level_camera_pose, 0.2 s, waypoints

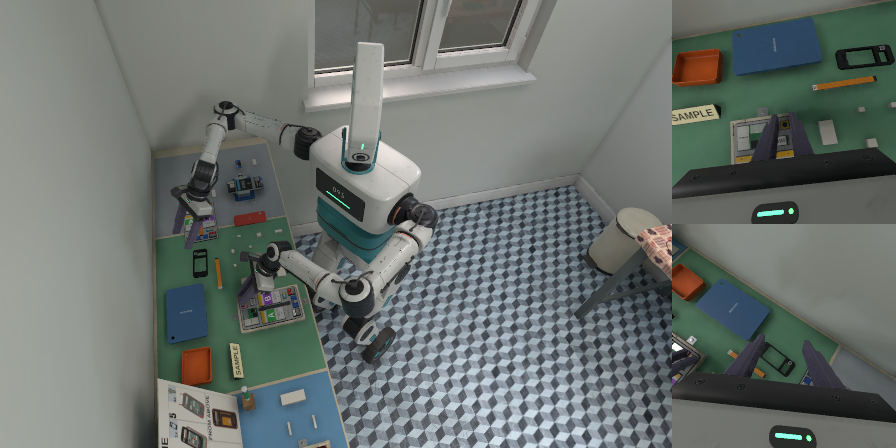R -453 1140 858, -37 87 -34, -67 1 75, 70. L -252 1260 709, -51 85 -14, -26 0 96, 20. Base. Camera 2122, 4 77 63, 100 -5 0
R387785464463587466433501575070 L437815427449585486474500596020 B500500500

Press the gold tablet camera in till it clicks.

L437814427449585486474500596000
